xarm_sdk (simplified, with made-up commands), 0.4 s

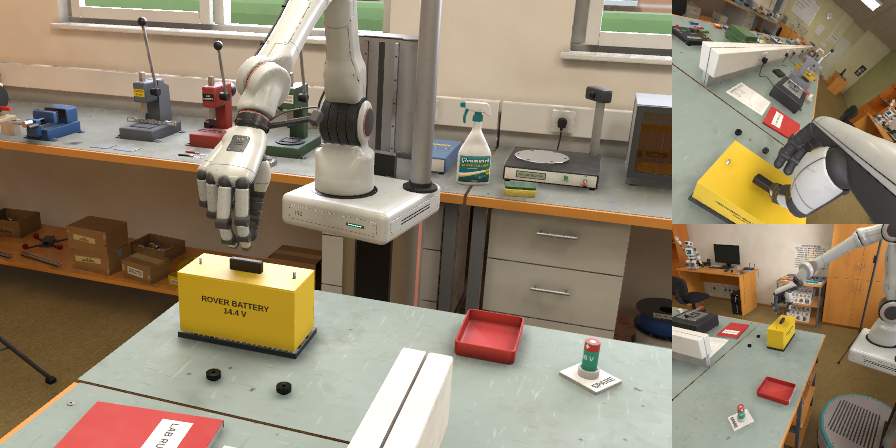R 625 124 207, 1 0 -100, 98 22 1, 24, tips 22 44 177, 34 89 178, 9 90 178, -14 57 94, -30 55 85. Base. Camera 1651 927 686, -81 -48 -33, -52 85 2
arm.set_servo_cartesian([624.8, 123.9, 206.7, 179.3, -0.1, 102.5])
arm.set_gripper_position(152)
arm.move_thumb(21.7, 43.8, 176.8)
arm.move_index(33.5, 89.3, 178.5)
arm.move_middle(8.7, 89.6, 178.1)
arm.move_ring(-14.0, 57.1, 93.9)
arm.move_little(-30.2, 55.4, 84.8)
base.move(0.0, 0.0, 0.0)

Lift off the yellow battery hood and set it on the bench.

arm.set_servo_cartesian([624.5, 123.5, 202.0, 179.6, -0.1, 102.4])
arm.set_gripper_position(154)
arm.move_thumb(21.6, 44.0, 176.6)
arm.move_middle(8.7, 89.6, 178.0)
arm.move_ring(-14.0, 57.0, 94.2)
arm.move_little(-29.4, 55.5, 84.3)
base.move(0.0, -0.1, 0.0)
